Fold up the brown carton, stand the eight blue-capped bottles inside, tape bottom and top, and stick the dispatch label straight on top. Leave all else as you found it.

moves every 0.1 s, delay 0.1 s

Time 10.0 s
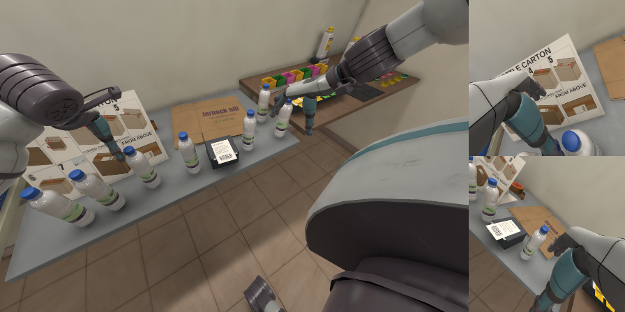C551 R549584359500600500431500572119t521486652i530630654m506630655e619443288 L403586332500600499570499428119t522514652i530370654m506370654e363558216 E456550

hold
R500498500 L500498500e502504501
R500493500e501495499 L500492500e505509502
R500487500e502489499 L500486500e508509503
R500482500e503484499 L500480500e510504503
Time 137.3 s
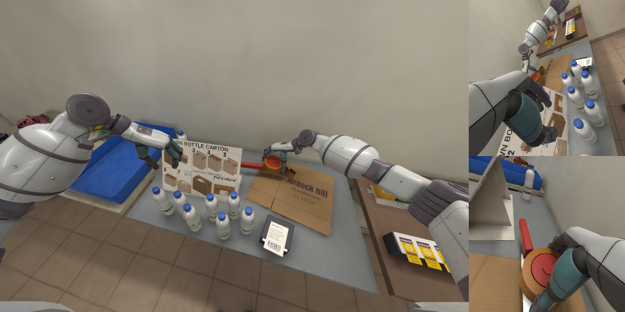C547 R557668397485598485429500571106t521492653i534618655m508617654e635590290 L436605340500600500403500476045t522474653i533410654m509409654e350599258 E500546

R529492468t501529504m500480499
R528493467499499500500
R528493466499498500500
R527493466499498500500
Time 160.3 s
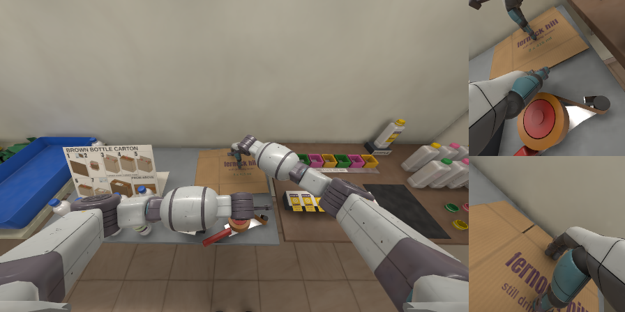C546 R503684420499600501473499596094t519501653i533616655m509615654e587612310 L507683324505597476522475406035t572372592i537323620m506311626e396615298 E500546

Rm498512501
hold
Rt500502500i500498500m500502500
Rt500507500i500496500m501496500 L501502503
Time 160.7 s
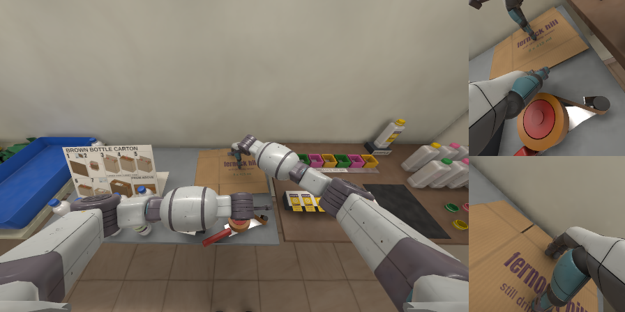C546 R503684420499600501473499596097t521501654i533616655m508619655e587612310 L507683324505597476522475406035t572372592i537323620m506311626e396615298 E500546

Rt500512501i500494501m501493500 L501502504
Rt500513501m500492501
Rt500510501i500499501m500493501 L500501502
Rt499507501m500495501
Rt499505500i500501499
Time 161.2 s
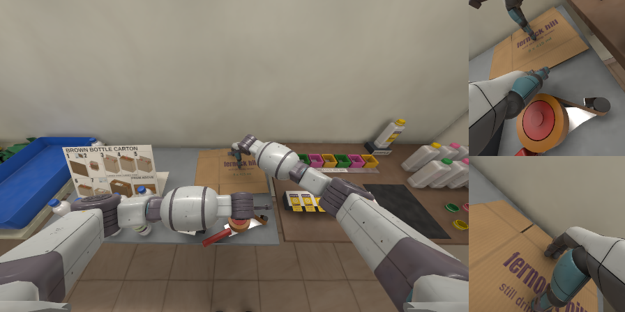C546 R503684420499600500474500596093t522501654i533612655m509618654e587611310 L507683324505597476522475406035t572372592i537323620m506311626e396615298 E500546

Rm500496500 L500503502
L500506502
Rt499504500i500501500 L500507502
Rt499503501i500502501 L500506501
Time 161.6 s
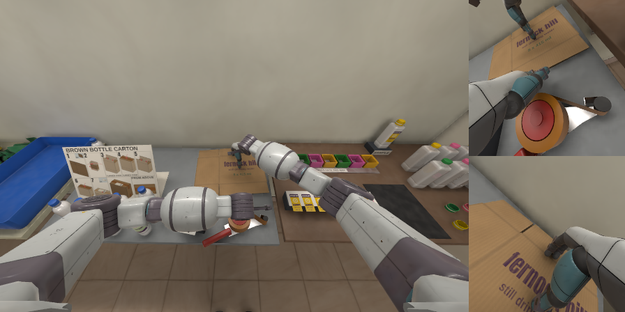C546 R503684420499600500474500596094t522501653i533612654m509618653e587611310 L507684324505597476522475406035t572372592i537323620m506311626e396615298 E500546

Ri500502500 L500506501
Rt499502501m500497501 L500506502
Rt499501500 L500506502
L500506501
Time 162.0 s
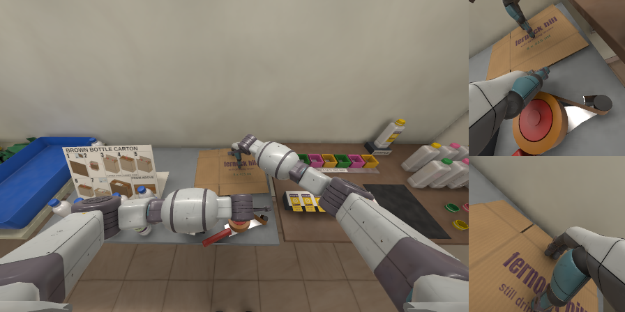C546 R503684421499600500474500596094t522501654i534614655m509617654e586611310 L507686324505597476522475406035t572372592i537323620m506311626e396616297 E500546

L500507501m500501502
R500502502 L500500502
R500502502 Lm501501502
hold
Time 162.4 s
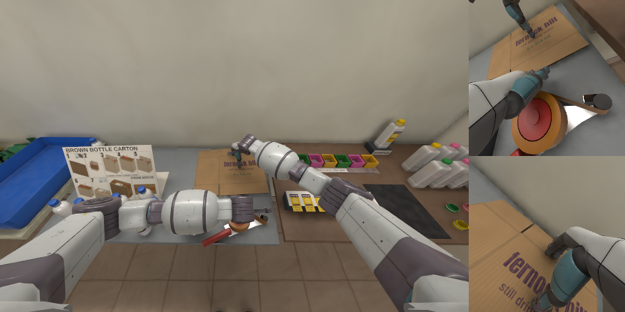C546 R503683420500600500474500596093t522502653i534614655m509616654e586611310 L507686324505597477522477405035t572372592i537323620m506310626e396617296 E500546

hold
hold
hold
R500504499t500498500i500501500m500501500 Lm500499499
